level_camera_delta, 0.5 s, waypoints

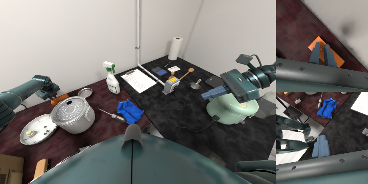R 274 284 239, -70 71 8, 13 1 99, 0. L -629 530 431, -40 90 15, 38 2 92, 13. Base. Head -2 47. Camera 580, 0 74 68, 100 0 0

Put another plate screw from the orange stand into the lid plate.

R500500500500500500503 L501512500 B500500500
